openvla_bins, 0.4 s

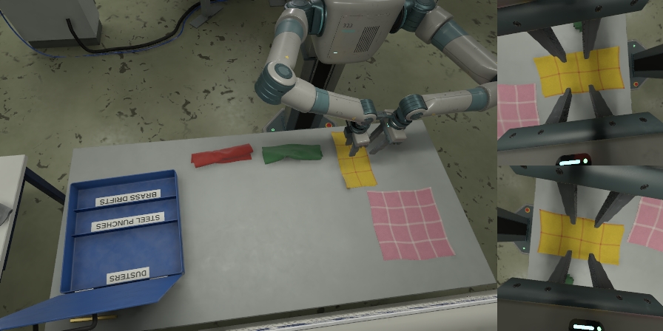R 419 -70 1253, 12 42 90, 13 89 -44, 41. L 508 -79 1260, -19 46 87, -13 -89 44, 43. Base. Camera 2045, 4 -45 -89

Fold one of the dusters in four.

130 144 162 127 123 126 88 125 144 162 128 128 123 86 128 128 128
